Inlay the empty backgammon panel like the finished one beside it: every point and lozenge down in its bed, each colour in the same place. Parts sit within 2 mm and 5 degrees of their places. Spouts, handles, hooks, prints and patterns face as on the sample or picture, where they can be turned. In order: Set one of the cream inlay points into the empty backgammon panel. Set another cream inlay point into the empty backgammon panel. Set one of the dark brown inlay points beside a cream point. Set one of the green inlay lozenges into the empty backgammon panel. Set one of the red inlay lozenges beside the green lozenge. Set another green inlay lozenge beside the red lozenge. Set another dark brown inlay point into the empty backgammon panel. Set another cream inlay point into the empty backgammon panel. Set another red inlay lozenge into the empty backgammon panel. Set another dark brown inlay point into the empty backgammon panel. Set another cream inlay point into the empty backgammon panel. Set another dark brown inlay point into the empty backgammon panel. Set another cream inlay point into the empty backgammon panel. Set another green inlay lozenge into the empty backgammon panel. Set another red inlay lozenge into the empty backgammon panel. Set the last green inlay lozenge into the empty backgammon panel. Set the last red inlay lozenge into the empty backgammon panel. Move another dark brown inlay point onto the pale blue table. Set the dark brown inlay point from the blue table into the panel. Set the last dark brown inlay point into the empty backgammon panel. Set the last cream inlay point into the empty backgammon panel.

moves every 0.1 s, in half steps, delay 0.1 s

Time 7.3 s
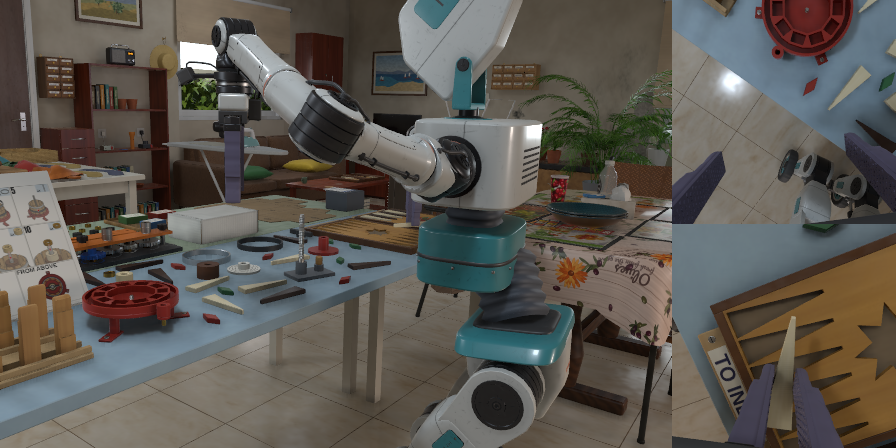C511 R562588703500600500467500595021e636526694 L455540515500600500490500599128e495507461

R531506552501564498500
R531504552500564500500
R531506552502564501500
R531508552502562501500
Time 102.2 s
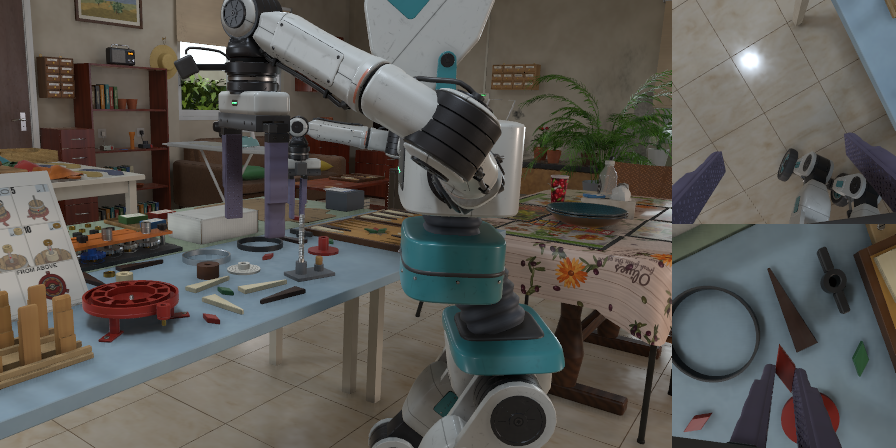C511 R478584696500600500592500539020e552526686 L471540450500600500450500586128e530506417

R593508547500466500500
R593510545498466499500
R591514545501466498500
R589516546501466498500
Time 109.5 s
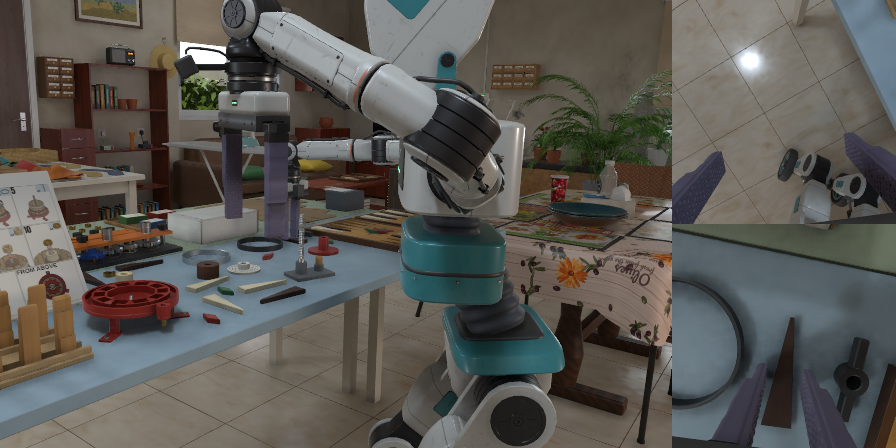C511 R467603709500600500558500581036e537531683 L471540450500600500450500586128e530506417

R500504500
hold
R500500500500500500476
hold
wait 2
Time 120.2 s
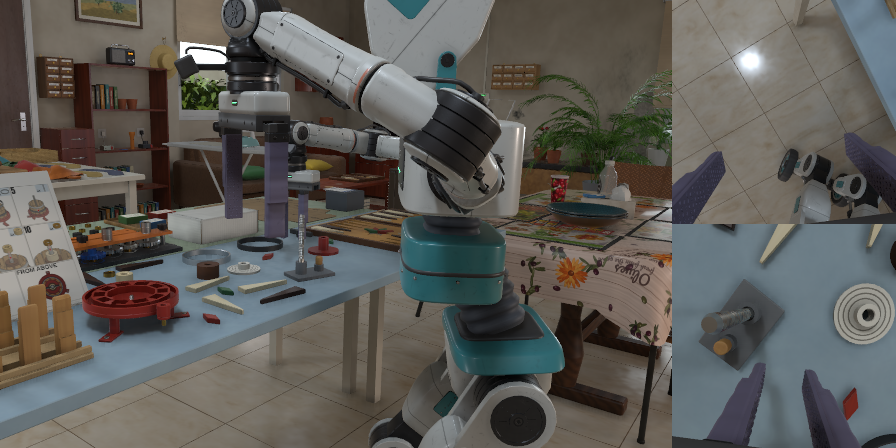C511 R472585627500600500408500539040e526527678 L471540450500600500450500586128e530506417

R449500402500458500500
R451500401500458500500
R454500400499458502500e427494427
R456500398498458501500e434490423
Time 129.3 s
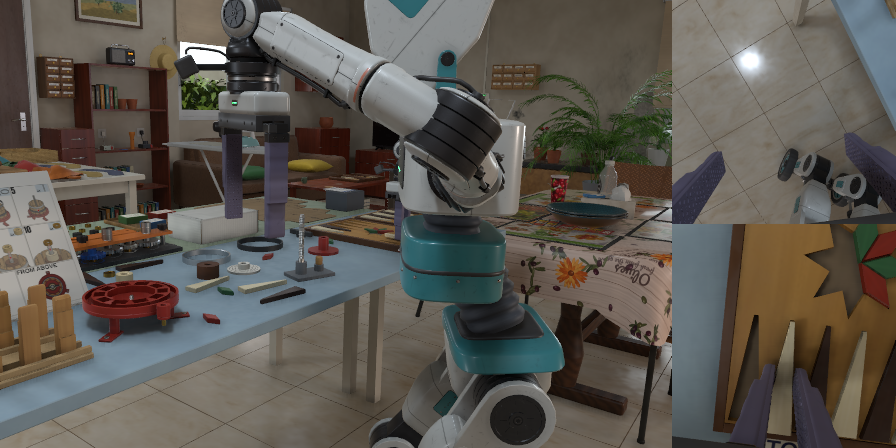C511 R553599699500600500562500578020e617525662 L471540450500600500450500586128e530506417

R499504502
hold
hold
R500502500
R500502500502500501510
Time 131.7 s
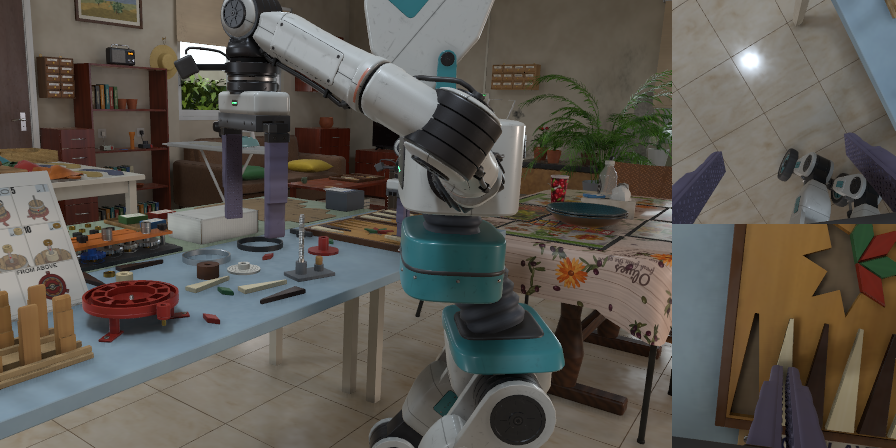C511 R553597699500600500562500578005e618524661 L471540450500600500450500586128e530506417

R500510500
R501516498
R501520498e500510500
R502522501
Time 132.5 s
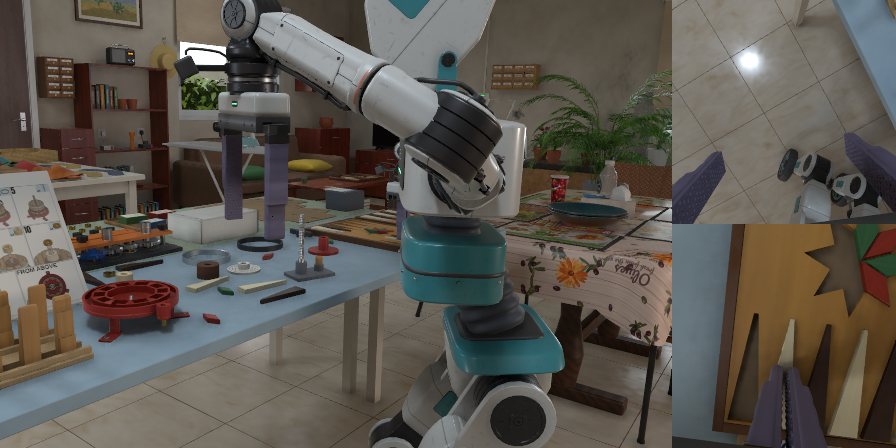C511 R553599698500600501562500578005e618525661 L471540449500600501450499586128e530506417

hold
R502508501
R501488498
R497468495500498500500
R489454487500494500535e497496503
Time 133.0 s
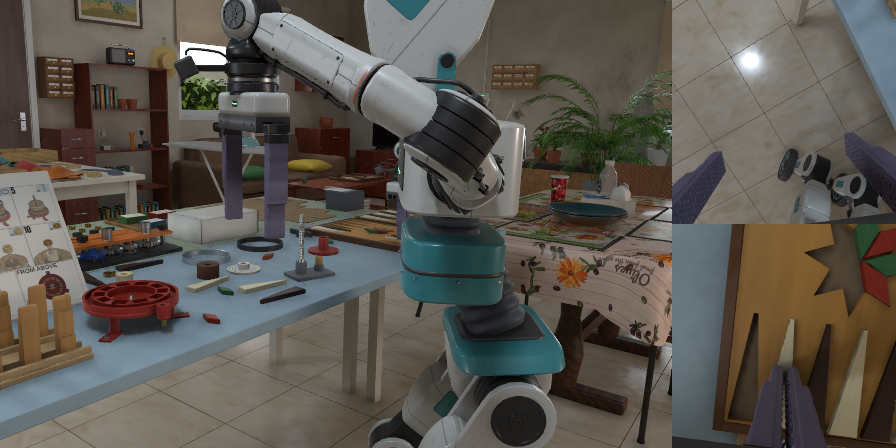C511 R553597698500600500562500579005e618524661 L471540450500600500450500586128e529507417

R468454468500488500500
R445458451500484500500
R430466441500478500500
R420476438500476500500
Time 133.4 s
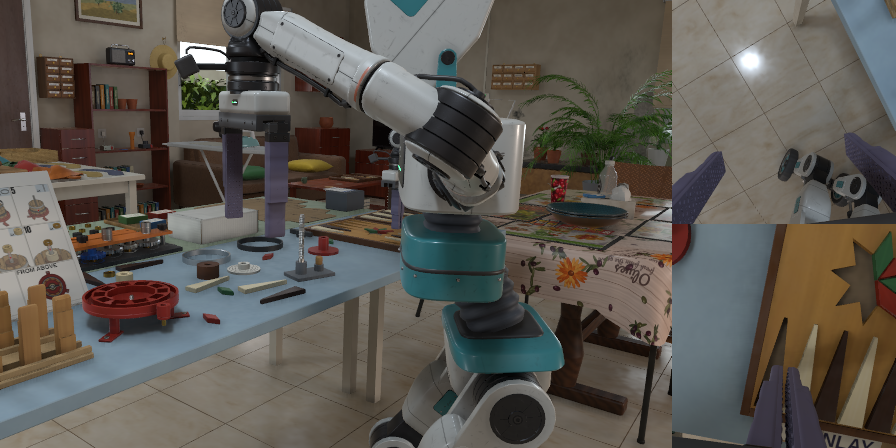C511 R544588690500600500554500584017e613523666 L471540450500600500450500586128e530506417

R415488441498474499500e435504552
R413494442498474499500e426508554
R410496445499474502500e415504551
R410498445499474502500e410502547
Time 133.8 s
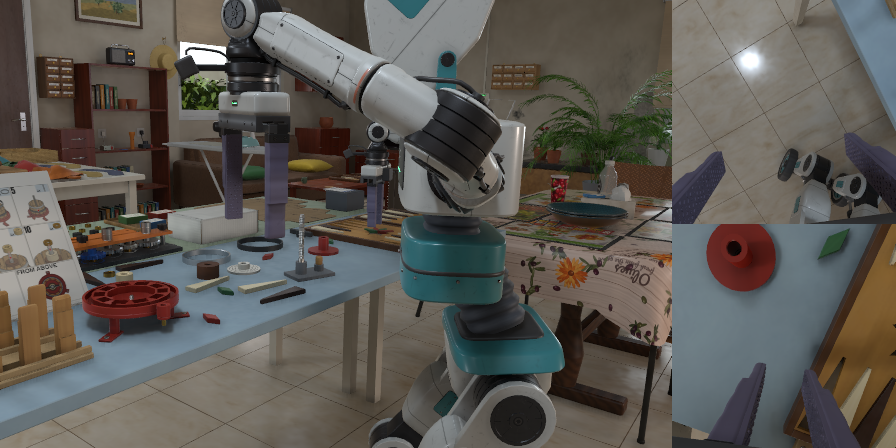C511 R525585677501600500536499593040e597523677 L471540450500600500450500586128e530506417

R411500446499476502500e403506541
R409500447499476502500
R409500447498474499500
R410500445498474499500
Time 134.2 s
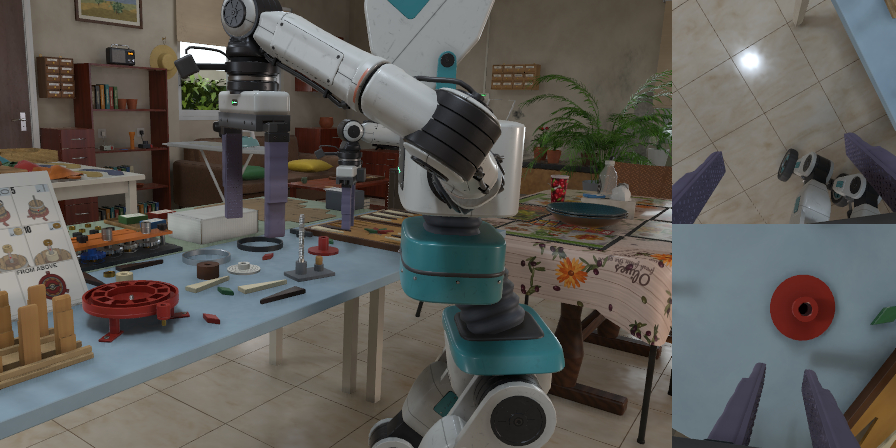C511 R505585665500600500517500598040e573525685 L471540450500600500450500586128e530506417

R413502442499474502500
R415502441499476502500
R418500437499476502500
R420500431499474502500
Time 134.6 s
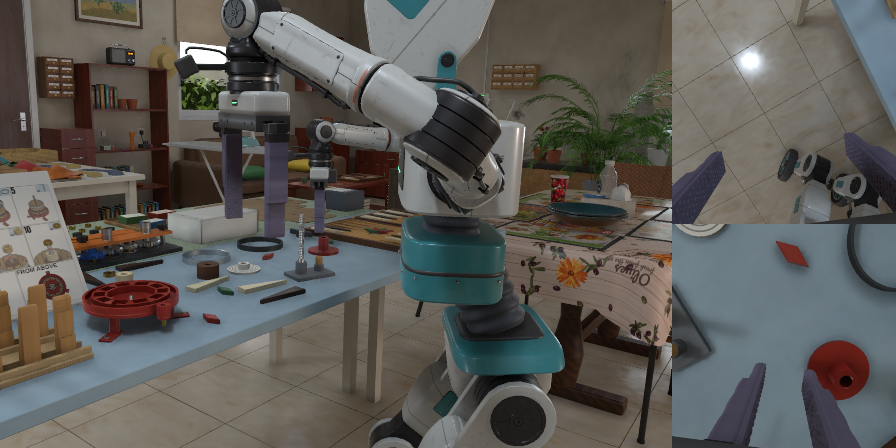C511 R486585653501600500498500600040e549527686 L471540450500600500450500586128e530506417

R426500425499474502500
R433500421499474502500e404498471
R444500413499474502500
R451498407499476502500
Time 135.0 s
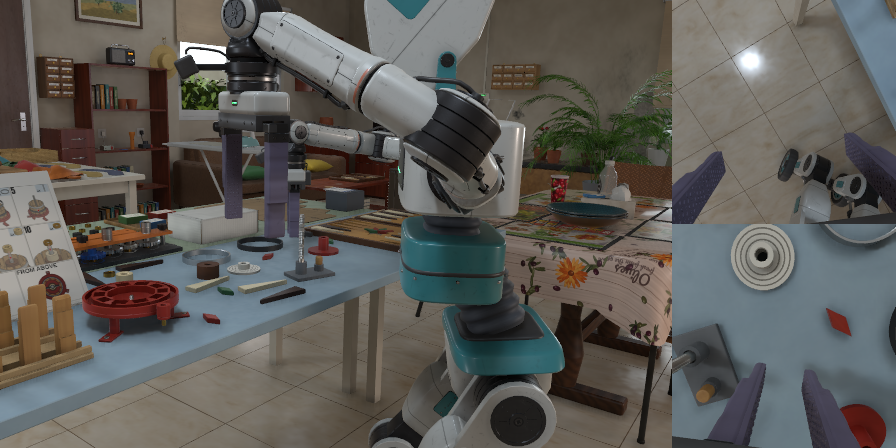C511 R472585638501600500481500598040e532528681 L471540450500600500450500586128e529506417

R463500402499476502500
R475500399500474500500
R487500399500474500500
R496500397499476502500
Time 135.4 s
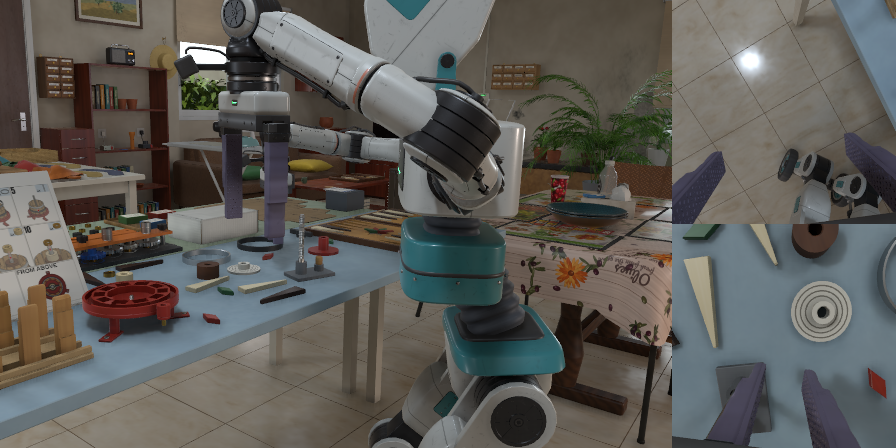C511 R463585614501600500460500591040e509528668 L471540450500600500450500586128e529507417

R507500396499476502500
R517500397499474502500e451496447
R525500399498474499500e454494443
R530504400498474499500e457500440
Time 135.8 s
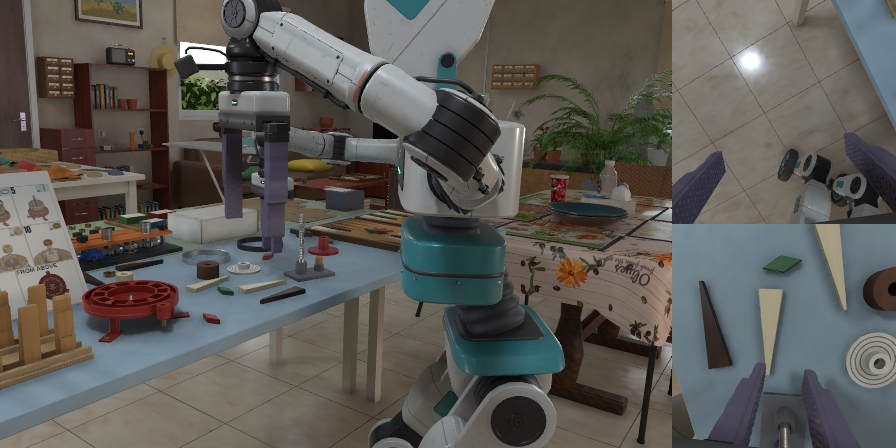C511 R465585591500600501443499582040e498528655 L471540450500600500450500586128e530506417

R532520409500474500500e461510439
R530538423500476500500e470518446
R522550452498480499500
R510550478498484499500
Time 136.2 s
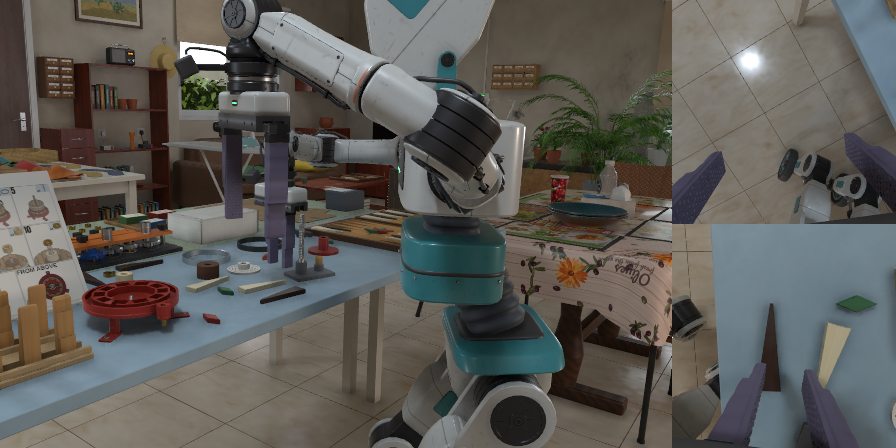C511 R471590572500600501428499570040e491531643 L471540450500600500450500586128e530506417

R504536495
R501520498498496501500
R498510499
hold
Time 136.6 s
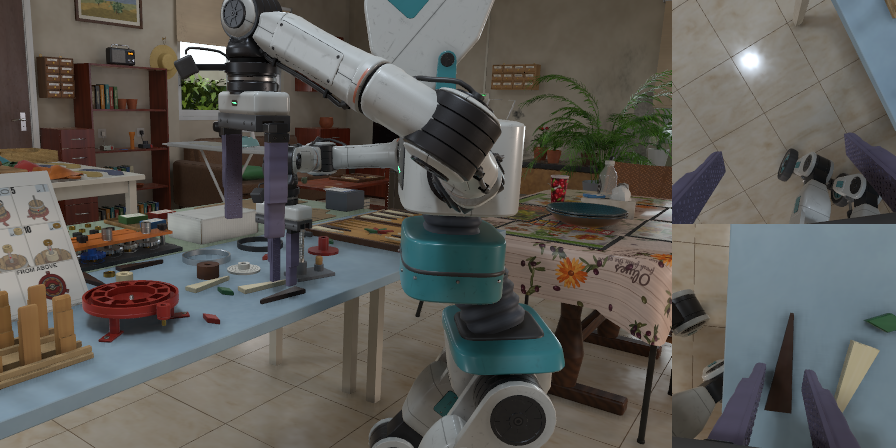C511 R472597571500600500424500565040e491534643 L471540450500600500450500586128e530506417

hold
hold
R498514499500500500497
R497526497
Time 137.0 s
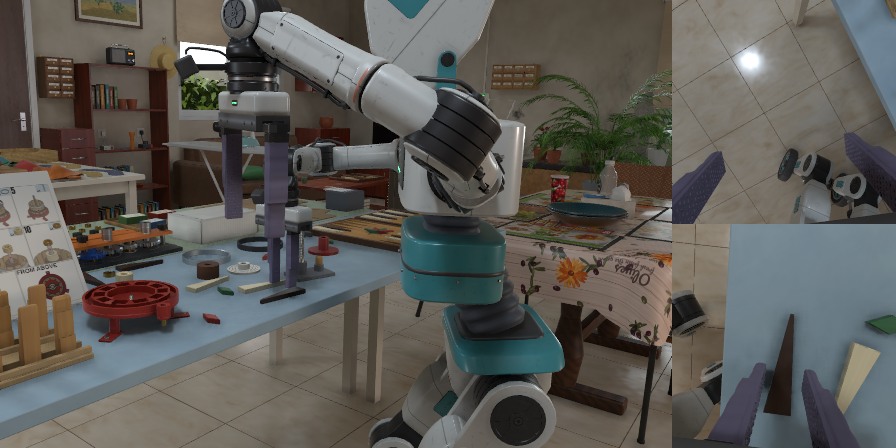C511 R472599571500600500424500565040e491535643 L471540450500600500450500586128e530506417

R499526498
R499520498500502500500
R501514498
R500510500500500500500
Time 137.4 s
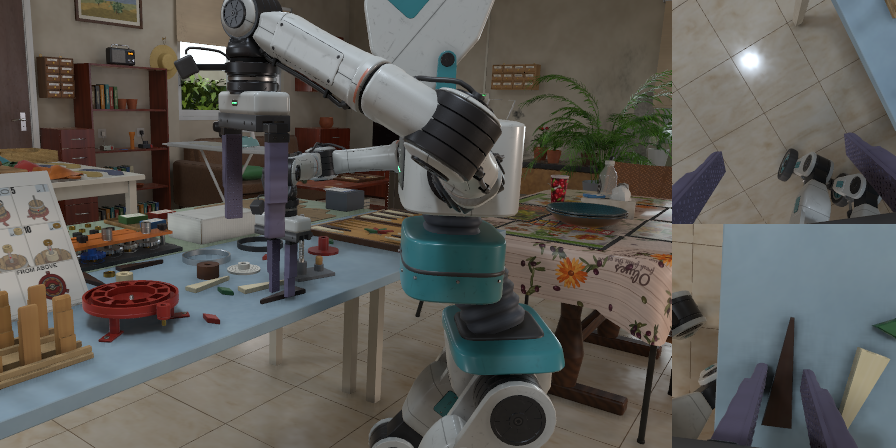C511 R472603570500600500425500566037e491537643 L471540450500600500450500586128e530506417

hold
hold
R500498500500500500476
hold
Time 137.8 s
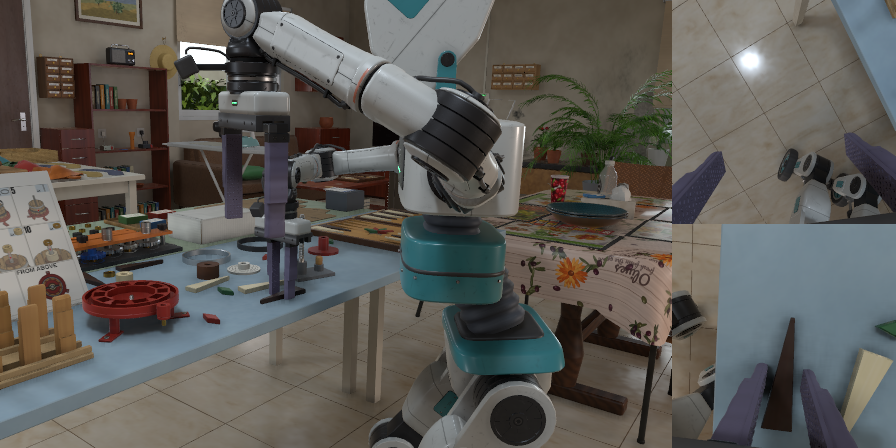C511 R472604570500600500425500566026e491538643 L471540450500600500450500586128e530506417

hold
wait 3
R500482500500502500500
R498458501500506500500
R493432510500512500500
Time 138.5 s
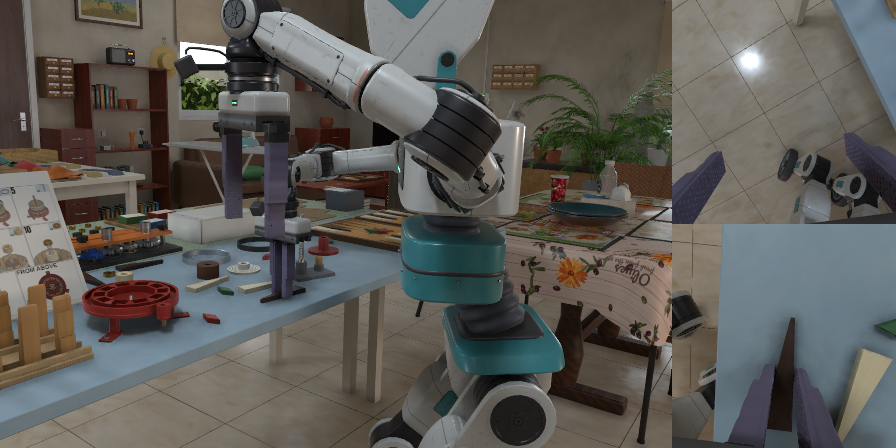C511 R471601570500600500425500567021e491536643 L471540450500600500450500586128e530506417

R488418521500516500500
R472432546501520498500e512458530
R459458572501522498500
R453480586500524500500
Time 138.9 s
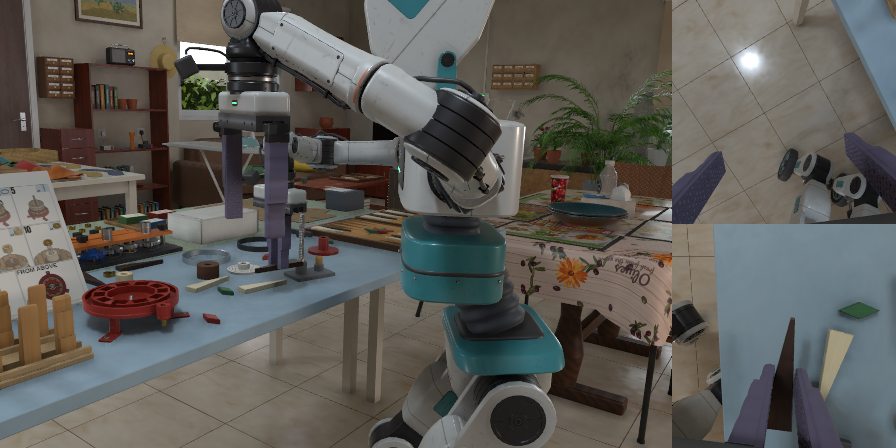C511 R467586578500600500435500576021e494528649 L471540450500600500450500586128e529507417

R453494593500524500500
R456502596502524501500
R460502599502524501500
R467500601502524501500
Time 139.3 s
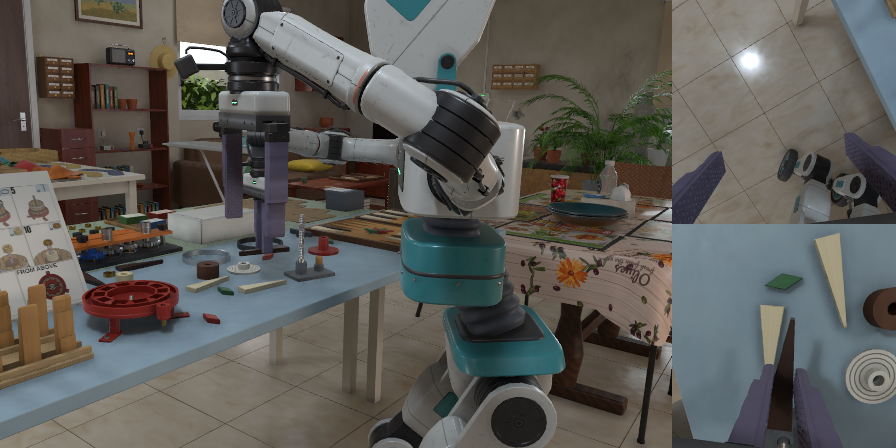C511 R458585596500600499448501585021e500528657 L471540450500600500450500586128e529507417

R477500604502524501500
R489500605502524501500e546492544
R500500604500524500500
R517500602500524500500
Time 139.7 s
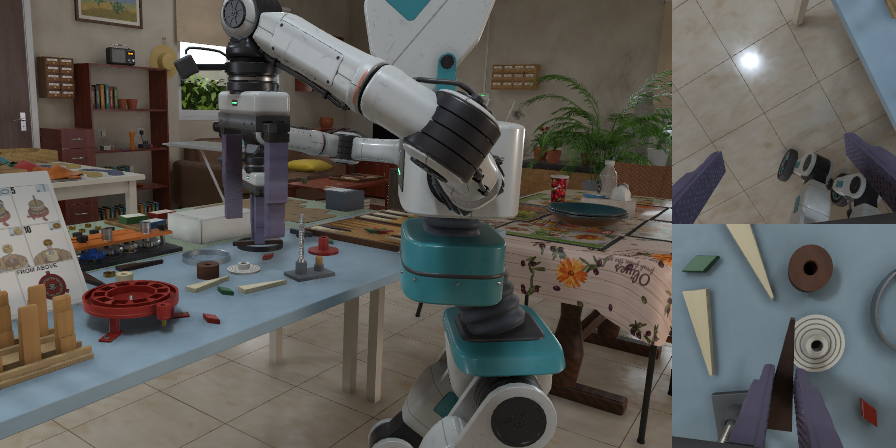C511 R453585619500600500465500594021e509528667 L471540450500600500450500586128e529507417

R532500599502524501500
R549500591502524501500
R561500584500524500500
R574500575500522500500
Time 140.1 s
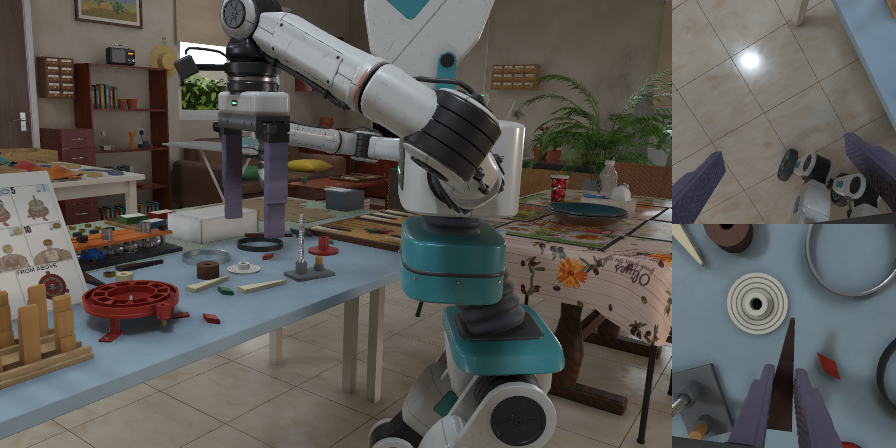C511 R461585643499600500485500599021e529528680 L471540450500600500450500586128e530506417

R583500565501522498500
R587500558501524498500
R591500553501524498500
R595500548501524498500
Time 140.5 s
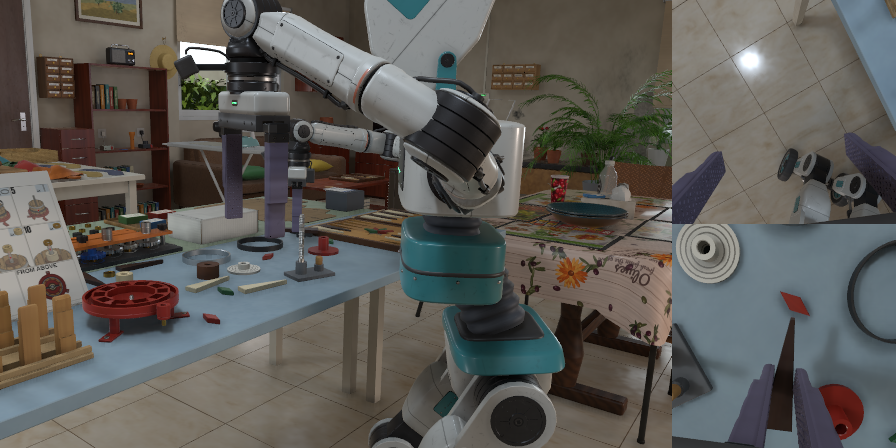C511 R480585657499600500503500600021e552527686 L471540450500600500450500586128e530506417

R596500544499524498500
R596500542499524498500
R597500540501524498500e610490486
R599500540501524498500e611496475
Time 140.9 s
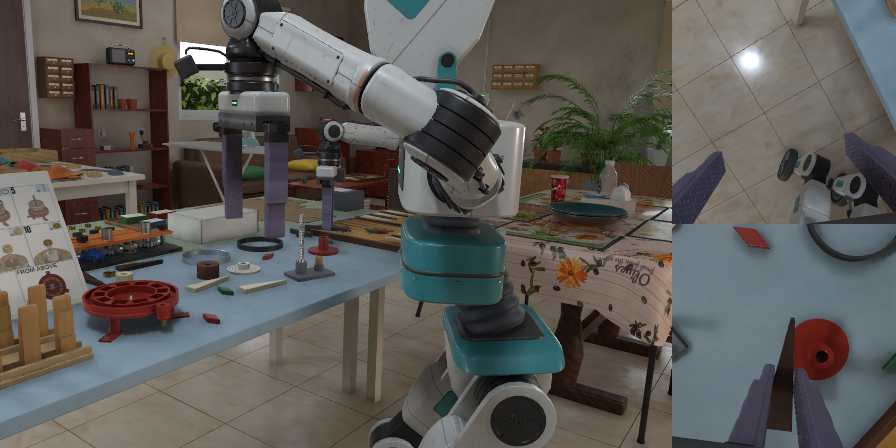C511 R501585666500600500521500598021e577524685 L471540450500600500450500586128e530506417

R599500540500524500500e610500465
R599500540501524498500
R596500544501524498500
R595504548501524498500
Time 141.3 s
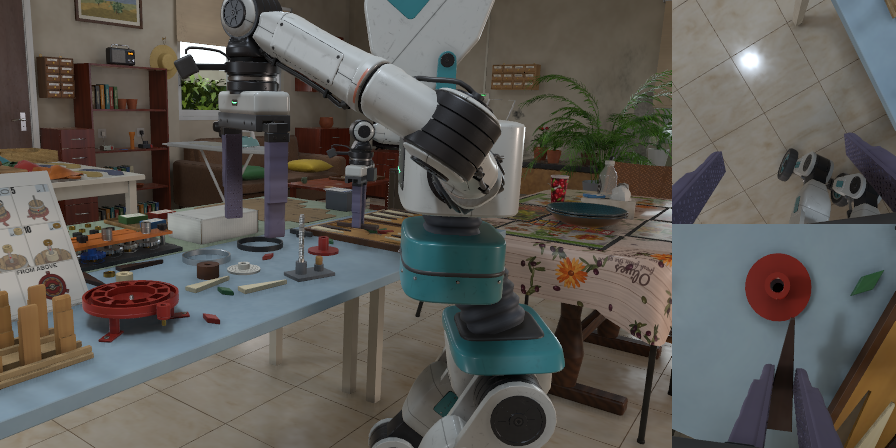C511 R523585675499600500539500592021e601523675 L471540450500600500450500586128e530506417

R592510551501524498500e580502444
R585526553500524500500
R573542552500522500500
R549548539501518498500
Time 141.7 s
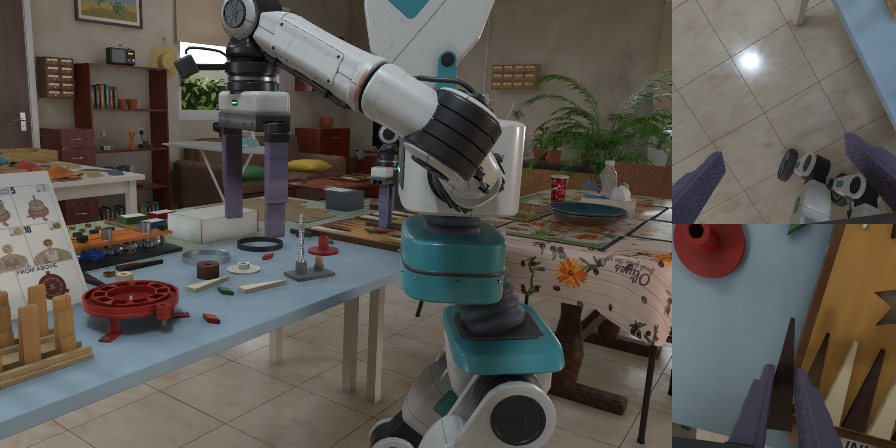C511 R540588685499600500553501585021e613524666 L471540450500600500450500586128e530506417

R525546522501514498500
R510534509502508499500
R503520503502504501500e503508497
R500508500500502500500e500510500
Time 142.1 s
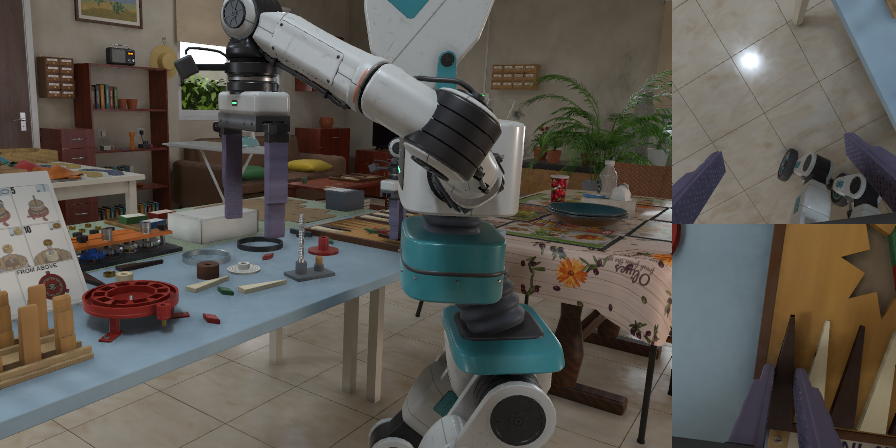C511 R548597691500600500562500579021e617524662 L471540450500600500450500586128e530506417

hold
hold
hold
R499504498
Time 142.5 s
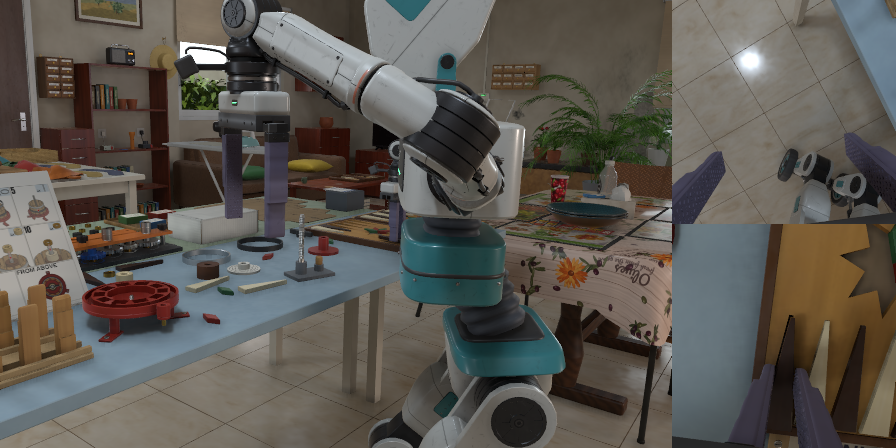C511 R548598691500600500563500578021e617525662 L471540450500600500450500586128e529507417

R497506497498500499500
R500504500
R501502502
R500502500
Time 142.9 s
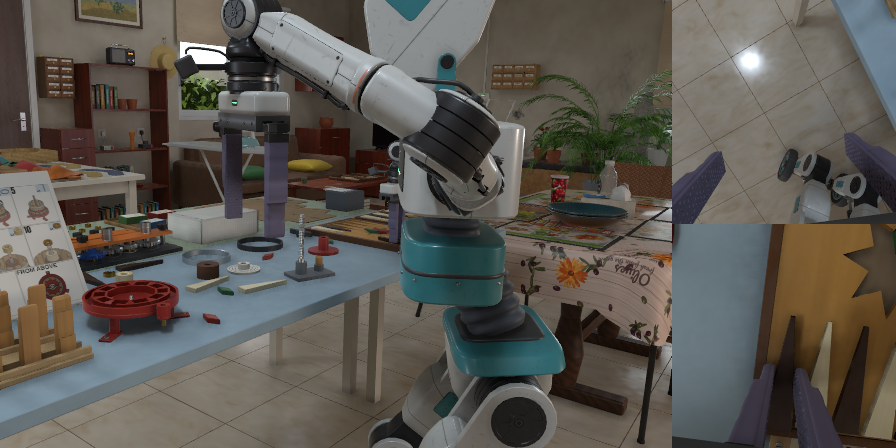C511 R548599691500600499563500578021e616525662 L471540450500600500450500586128e529507417

hold
R500502500
R500502500502500501510
R500502500502500501506
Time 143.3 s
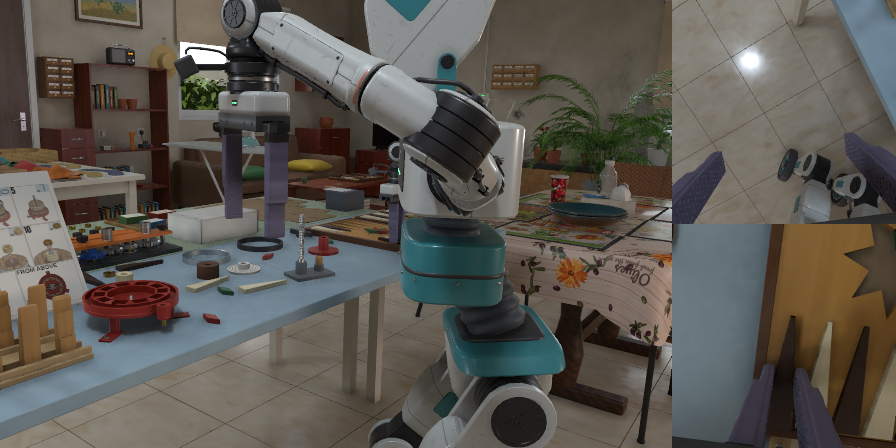C511 R548599690500600499563500578021e616525662 L471540450500600500450500586128e529507417

hold
hold
hold
hold
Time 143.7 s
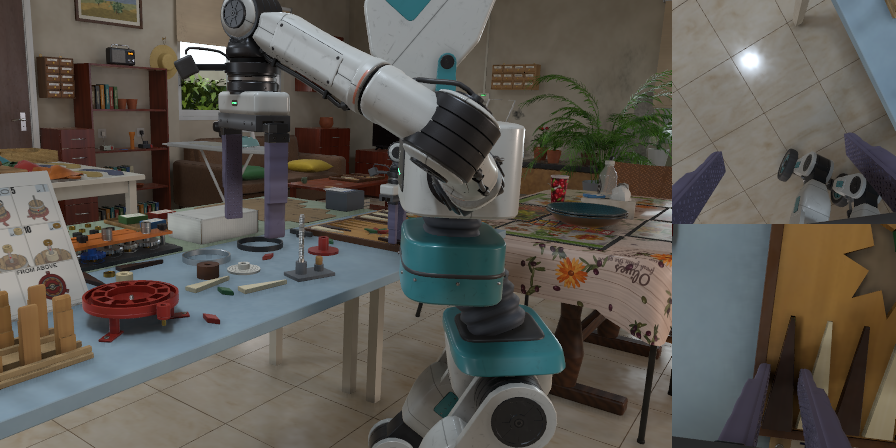C511 R548600690500600500563500578027e617525662 L471540450500600500450500586128e529507417

R500498500
R498488501
R497480503
R497486503
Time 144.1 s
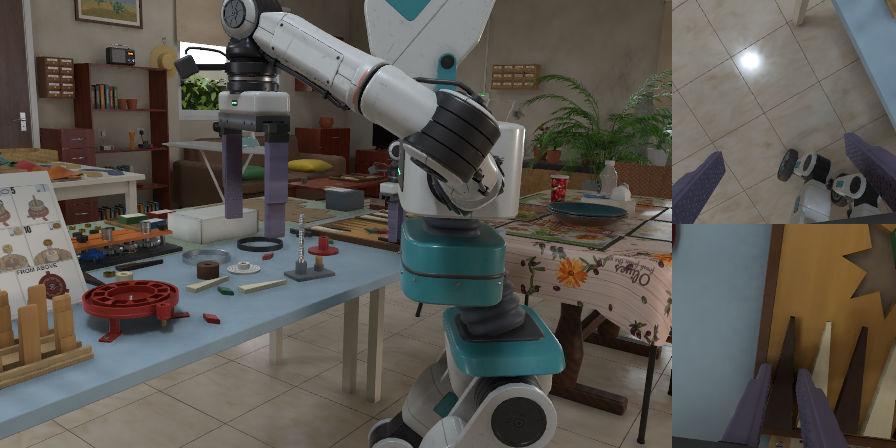C511 R547597691500600500563500578027e616524662 L471540450500600500450500586128e529507417

hold
R500500500
hold
R501500498500500500480
hold
R500500500
hold
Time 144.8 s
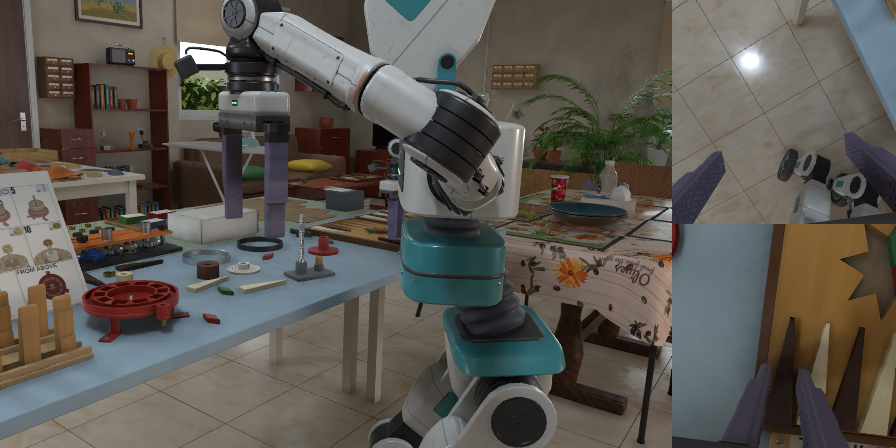C511 R547597691500600500563500578026e616524662 L471540450500600500450500586128e529507417

hold
hold
hold
R500506500
R500512500
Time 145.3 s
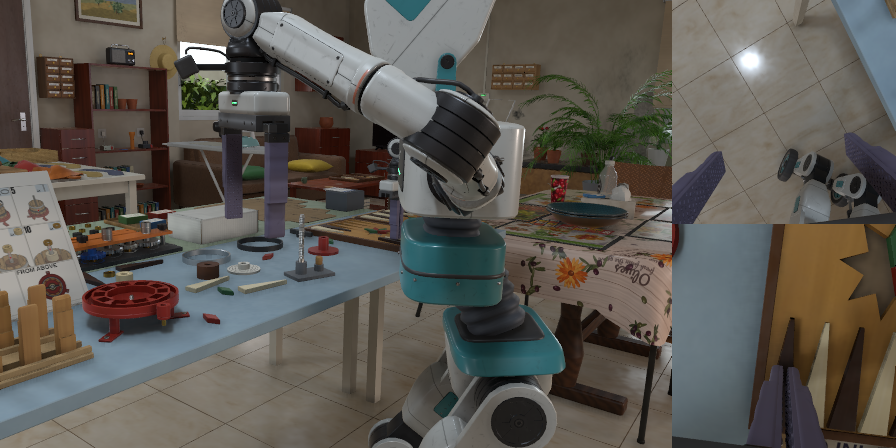C511 R547597691500600500563500578004e616524663 L471540450500600500450500586128e529507417

R502518501
R502522499
R502528499
R502534499
